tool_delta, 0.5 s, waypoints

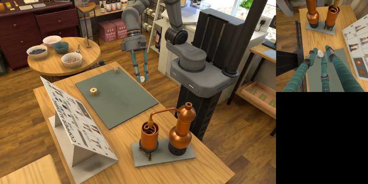R 24 571 730, 18 83 -53, -44 -42 -80, 36. Base. Camera 1641, 1 67 74, 100 -1 0

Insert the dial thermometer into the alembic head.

R672613521465519449464 B500500500
